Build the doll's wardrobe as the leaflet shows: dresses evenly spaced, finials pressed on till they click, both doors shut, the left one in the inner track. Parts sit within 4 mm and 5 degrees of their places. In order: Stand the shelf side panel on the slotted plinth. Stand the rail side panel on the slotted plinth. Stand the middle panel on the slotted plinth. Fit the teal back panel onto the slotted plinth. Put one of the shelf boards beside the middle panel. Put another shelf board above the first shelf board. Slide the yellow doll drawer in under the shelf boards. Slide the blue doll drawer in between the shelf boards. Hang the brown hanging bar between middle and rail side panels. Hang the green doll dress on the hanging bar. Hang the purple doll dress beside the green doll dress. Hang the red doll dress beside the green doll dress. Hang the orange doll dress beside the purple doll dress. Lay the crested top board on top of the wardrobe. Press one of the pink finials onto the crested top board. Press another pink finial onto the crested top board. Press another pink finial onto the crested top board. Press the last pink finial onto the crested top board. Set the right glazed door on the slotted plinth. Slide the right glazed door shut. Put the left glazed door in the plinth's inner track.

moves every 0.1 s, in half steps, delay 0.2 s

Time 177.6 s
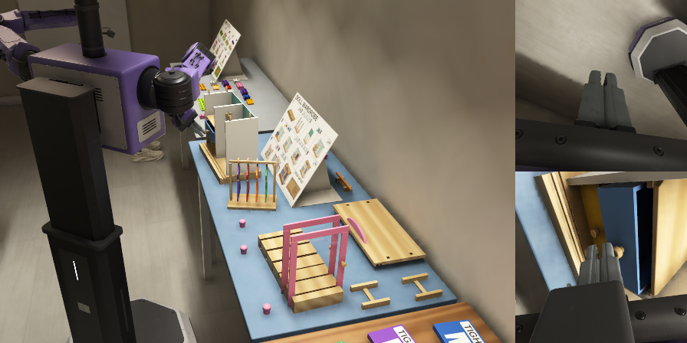C529 R450714711563574522570433525005e456619649 L345657726500600500558500419005e280599672

hold
hold
hold
R485498494500498500520
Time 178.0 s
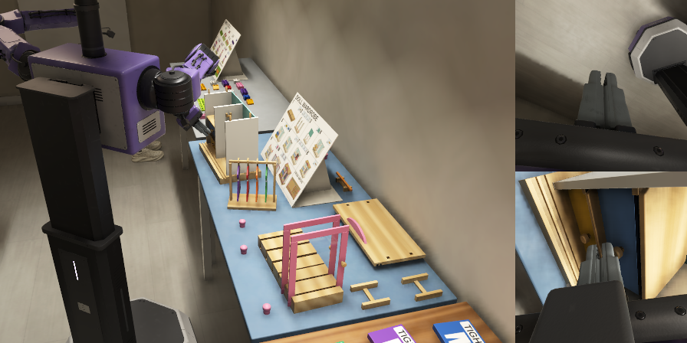C529 R454714713563574522570433525005e458620648 L345657726500600500558500419005e280600672

R473500490
R465500489496494499500
R466506488489488498500
R478510492478476492500
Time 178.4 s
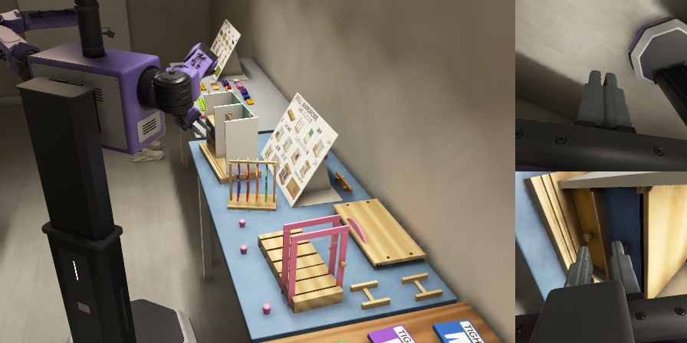C529 R451714712563574523570433526025e457619648 L345657726500600500558500419005e280600672

R491516497469464489500
R502524499457448485500e504526499
R507530502446436482500
R509536501436424479500
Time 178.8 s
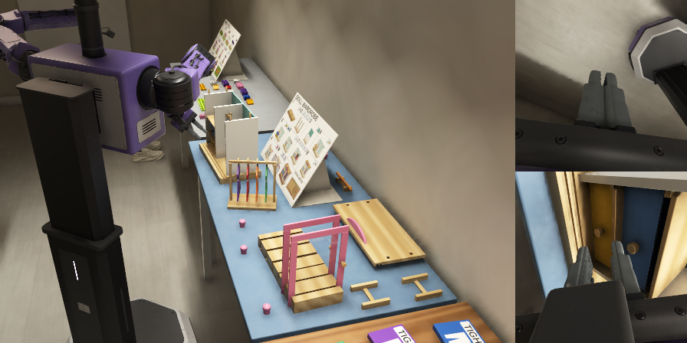C529 R448715711563574522563434542025e455620649 L345657726500600500558500419005e280600672

R509536503431418477500
R508538504428414476500e499542498
R508538504428414476500
R509536503431418477500
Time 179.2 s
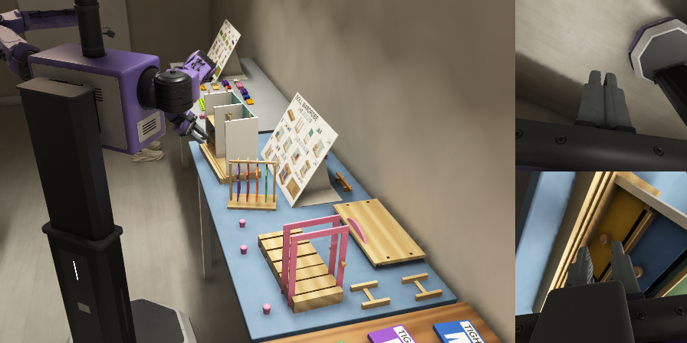C529 R449721711563575522531450581025e455625649 L345657726500600500558500419005e280600672

R509534501436424479500
R507528502446436482500
R505522503457450485500
R509516503471466489500
